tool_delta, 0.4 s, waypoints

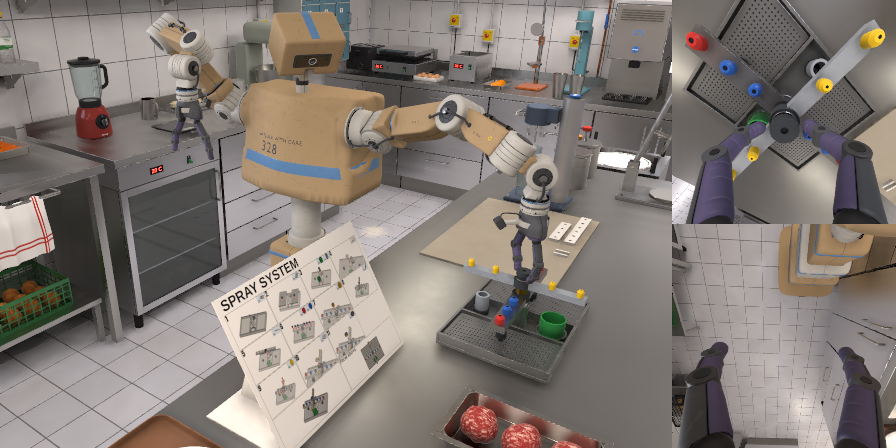R -410 485 1631, 0 100 0, 83 0 -56, 126, tips 0 -74 146, 0 74 147. L 432 622 1168, 0 100 0, -18 0 98, 42, tips 0 30 146, 0 -29 147. Base. Camera 774, 0 40 92, 100 -1 0

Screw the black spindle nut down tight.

R500500500500500500500 L500500499500500501473t500491500i500509500 B501500500
